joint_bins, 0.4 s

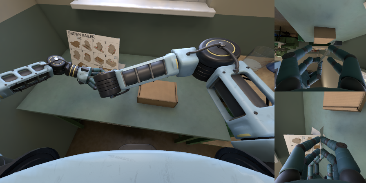R joints 93 0 -99 105 -133 93 107, 458 89 216, 70 0 -71, -71 1 -70, 0, tips 18 -5 131, 19 6 131, -19 6 130, -19 -6 130. L joints 77 68 -94 96 -33 58 0, 465 176 183, -1 -87 -50, 100 -1 0, 40, tips 18 28 131, 19 -28 131, -19 -28 131, -19 28 131. Torso joints 723. Base. Head 0 57. Camera 125 2 609, 54 0 -84, 0 -100 0

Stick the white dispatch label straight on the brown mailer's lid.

128 126 128 126 128 128 128 0 128 128 128 128 128 128 128 128 128 128 128 128 127 129 128 127 129 129 126 91 128 128 128 128 128 128 128 128 128 128 128 128 128 137 42 109 128 128
